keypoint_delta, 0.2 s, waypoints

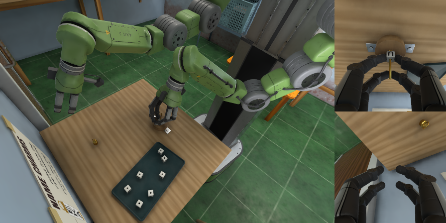R -295 441 366, -40 91 -12, 28 0 -96, 22, tips 18 -19 147, 18 19 147, -18 19 147, -18 -19 147. L 14 526 388, -30 91 -29, 70 0 -71, 13, tips 18 15 146, 18 -14 146, -18 -7 143, -18 7 143. Base. Camera 571, 7 77 63, 100 -9 0

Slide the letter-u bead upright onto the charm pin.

R500500500498500504501500495i500500500m500500500r500500500 L500501500503500496497500503t501501499i500499499m500499499r500501499 B500500500
